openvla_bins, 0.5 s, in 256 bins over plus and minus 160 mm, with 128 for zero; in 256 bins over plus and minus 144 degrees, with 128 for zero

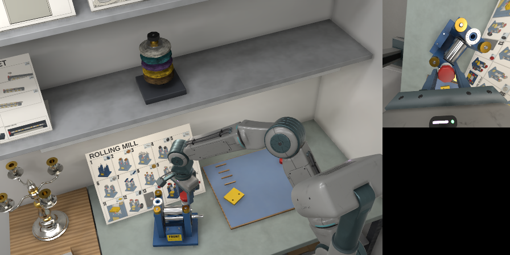R -21 245 1532, 6 73 68, -66 -48 57, 43. Base. Camera 1417, -6 -73 -68

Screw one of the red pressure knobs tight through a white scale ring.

128 128 128 125 89 91 101 128 128 128
